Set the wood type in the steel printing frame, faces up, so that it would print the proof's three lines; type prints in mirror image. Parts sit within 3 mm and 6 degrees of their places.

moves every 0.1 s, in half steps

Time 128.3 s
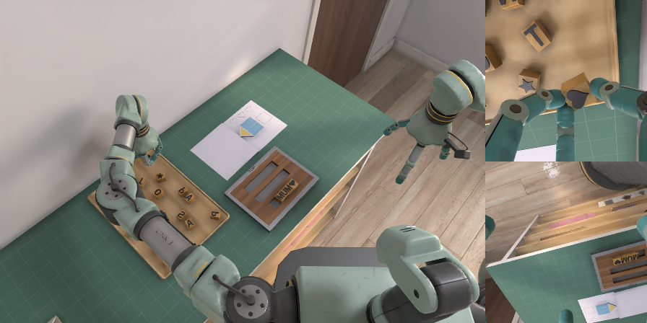C557 R603687378500600500400500501142t500418647i571541647m429541647e665647351 L427746412500600500412500548019t500534647i507495647m493495647e433682342

L590490470498588498500
L605494465499604496500
L614496461499614496500
L618496461499618496500
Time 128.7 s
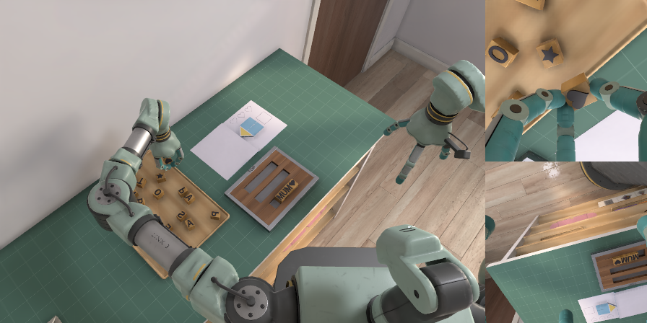C557 R603687378500600500400500501142t500418647i571541647m429541647e665647351 L444746407501600499457502590019t500534647i507495647m493495647e430680338

L619498459499620494500
L618498461499620494500
L616498461500620492500
L618496461502618492500
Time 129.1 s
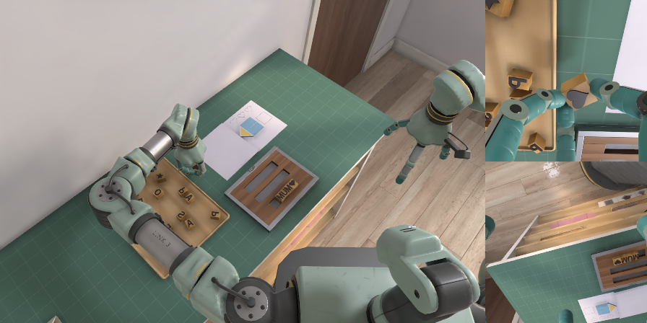C557 R603687378500600500400500501142t500418647i571541647m429541647e665647351 L465746401503600497527502596019t500534647i507495647m493495647e431679339

L618496461502618492500
L619496459502618492500
L619498459502620492500
L617498459504618491500
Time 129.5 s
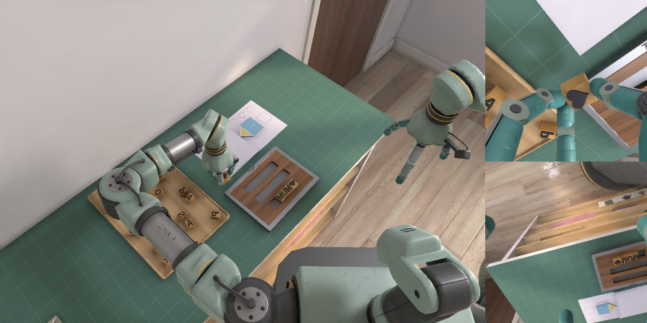C557 R603687378500600500400500501142t500418647i571541647m429541647e665647351 L485746394505600495584499555019t500534647i507495647m493495647e435678344

L618500461504618491500
L616502461504618489500
L614504463504616489500
L610506464504612489500
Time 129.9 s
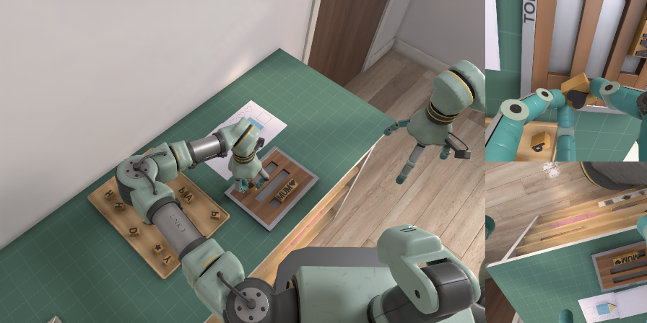C557 R603687378500600500400500501142t500418647i571541647m429541647e665647351 L505746388507600494599492488019t500534647i507495647m493495647e442677352

L599510466506602491500
L586512469504588491500
L566512477504568493500
L549510482503550495500
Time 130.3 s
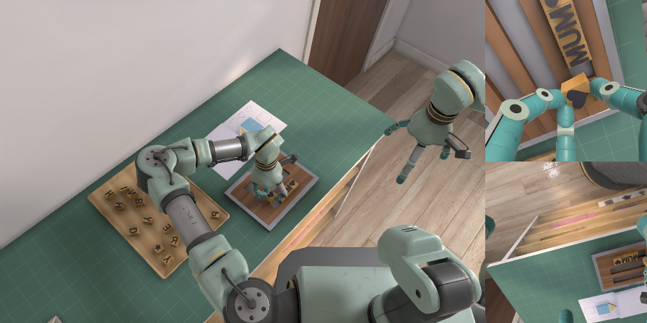C557 R603687378500600500400500501142t500418647i571541647m429541647e665647351 L520749384508599492580489441019t500534647i507495647m493495647e451677359

L529506490503530496500
L516504493501516496500
hold
hold
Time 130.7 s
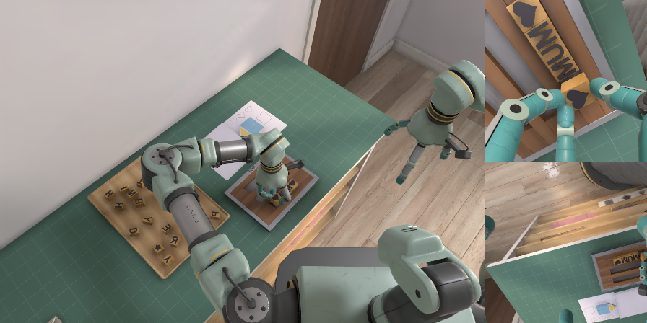C557 R603687378500600500400500501142t500418647i571541647m429541647e665647351 L523750383509599492573488433019t500534647i507495647m493495647e454678360

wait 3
L498498498
L498500500
hold
L498498500
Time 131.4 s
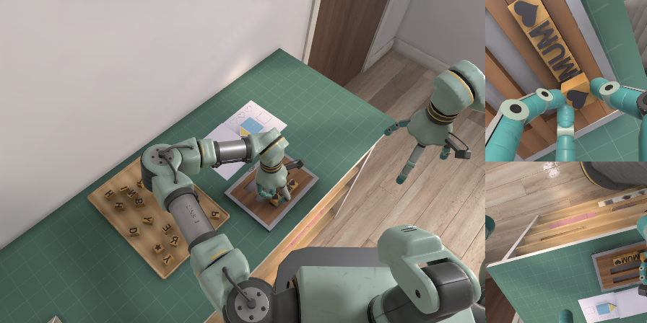C557 R603687378500600500400500501142t500418647i571541647m429541647e665647351 L522750383509599492573488433019t500534647i507495647m493495647e453678360

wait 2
L499504496502500500500
L499512496504500499500
L499516496
L498514498
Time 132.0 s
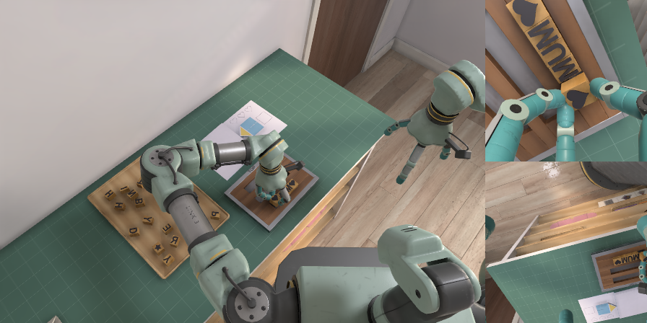C557 R603687378500600500400500501142t500418647i571541647m429541647e665647351 L522752383510599493573488433019t500534647i507495647m493495647e453679360

L500508500
L502504502
L504504503
L502504500
